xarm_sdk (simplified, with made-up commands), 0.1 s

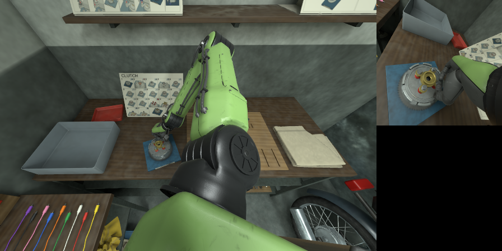R 369 -350 93, -8 4 -100, 100 -2 -8, 5, tips 18 33 106, 19 61 108, 6 44 74, -10 41 66. Base. Head -66 52. Camera 81 -69 703, 25 -56 -79, -91 -41 0
arm.set_servo_cartesian([368.7, -349.9, 93.2, -175.4, -2.3, 88.7])
arm.set_gripper_position(42)
arm.move_thumb(17.8, 32.7, 106.1)
arm.move_index(18.6, 61.5, 108.1)
arm.move_middle(5.8, 43.5, 74.0)
arm.move_ring(-9.9, 40.6, 65.7)
base.move(0.0, 0.0, 0.0)
head.move(-66.0, 52.1)

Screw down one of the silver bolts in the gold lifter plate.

arm.set_servo_cartesian([370.0, -349.2, 92.9, -178.4, -3.1, 96.8])
arm.set_gripper_position(40)
arm.move_thumb(17.9, 32.2, 106.2)
arm.move_index(18.6, 60.6, 108.0)
arm.move_middle(5.7, 43.5, 73.3)
arm.move_ring(-9.9, 40.7, 65.3)
